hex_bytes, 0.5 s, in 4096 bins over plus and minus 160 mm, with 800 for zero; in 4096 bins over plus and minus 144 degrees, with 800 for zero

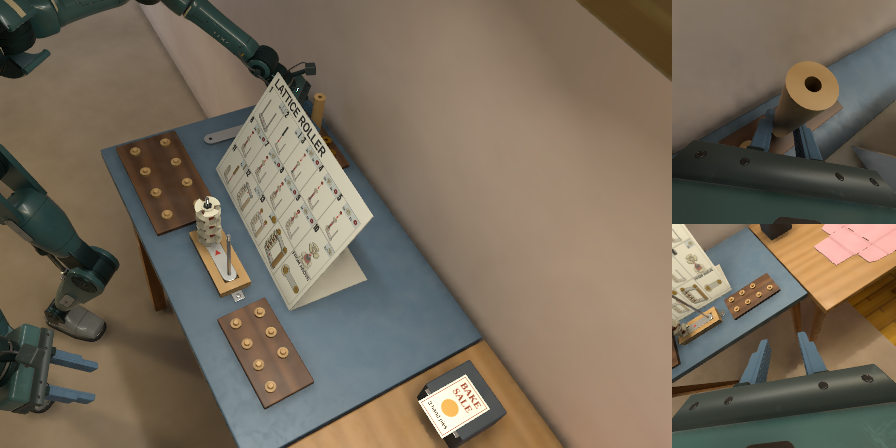R -259 914 328, 70 71 9, 13 0 -99, 39. L 96 1077 1087, 69 71 -18, -26 1 -97, 27. Base. Camera 1131, 11 81 58, 99 -13 0

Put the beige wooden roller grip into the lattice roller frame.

800800800800800800A599238184948018007FBFFB800800800
